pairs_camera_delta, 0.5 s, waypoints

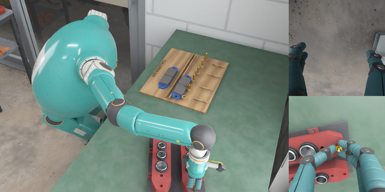R 160 286 1003, 0 73 68, -20 66 -72, 1, tips 0 -10 145, 12 10 146, -12 8 146. L -256 93 2249, 0 73 68, 10 68 -73, 126, tips 0 75 145, 12 -74 147, -12 -74 147. Base. Camera 1812, 0 -73 -68

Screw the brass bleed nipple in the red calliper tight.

R: position x=+4 y=+1 z=-2 rotation rx=-0.1 ry=+49.6 rz=+45.6 grip=-1 thumb thumb_x=+0 thumb_y=+11 thumb_z=-5 index index_x=+0 index_y=-9 index_z=-4 middle middle_x=+0 middle_y=-8 middle_z=-3 | L: position x=+0 y=+0 z=+0 | base forward=+0 left=+0 turn_left=+0.0
